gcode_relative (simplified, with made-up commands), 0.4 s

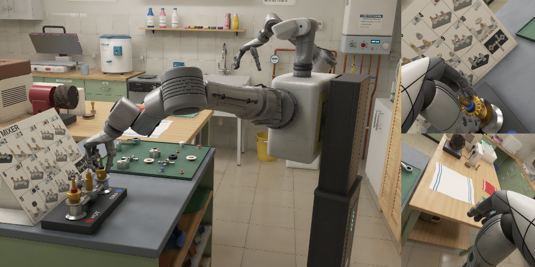R 445 -400 1238, 0 0 -100, 100 0 0, 104, tips 9 -10 133, 25 112 135, 7 113 135, -11 113 131. L 559 485 979, -1 1 -100, -98 -19 0, 31, tips 15 -26 134, 27 -73 135, 7 -73 135, -12 -47 60. Base. Camera -352 1360 1464, 49 -82 -28, -85 -52 2

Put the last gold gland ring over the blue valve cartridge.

T1 G91 G1 X0.2 Y-0.5 Z-0.2
T2 G91 G1 X0.1 Y1.0 Z0.1 A0.0 B0.0 C-31.3 S15.7
T2 M100 (thumb) 0.9 -0.1 -0.6
